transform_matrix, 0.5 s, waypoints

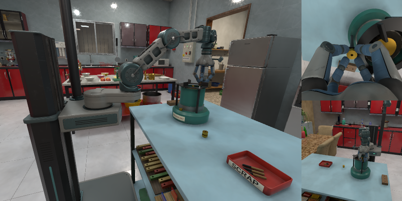R 700 -11 236, 0 0 -100, -89 46 0, 25, tips 0 -22 158, 23 0 158, 0 23 157, -22 0 157. Base. Camera 72 -758 374, 33 90 -29, 94 -34 2
matrix: -0.464 -0.886 0.002 0.700 -0.886 0.464 0.002 -0.011 -0.003 -0.001 -1.000 0.236; gripper: 0.025; thumb: 0.000 -0.022 0.158; index: 0.023 0.000 0.158; middle: 0.000 0.023 0.157; ring: -0.022 0.000 0.157
base: 0.000 0.000 0.000

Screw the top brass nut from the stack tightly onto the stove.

matrix: -0.484 -0.875 0.002 0.700 -0.875 0.484 0.000 -0.012 -0.001 -0.002 -1.000 0.236; gripper: 0.004; thumb: 0.000 -0.003 0.149; index: -0.004 0.000 0.144; middle: 0.000 -0.002 0.144; ring: 0.003 0.000 0.144
